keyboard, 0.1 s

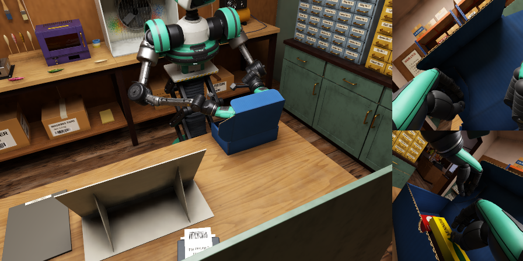R 162 716 1014, 53 83 -18, 78 -56 -27, 4, tips 15 38 124, 21 57 125, 4 57 125, -13 57 121, -28 59 109. L 270 647 987, 21 76 -61, -26 65 71, 5, tips 15 -37 124, 20 -57 126, 4 -57 125, -13 -58 122, -27 -60 110. Base. Camera 1584, -4 58 81, 100 6 0

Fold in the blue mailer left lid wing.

R> z19 L> f1 w10 e3 j1
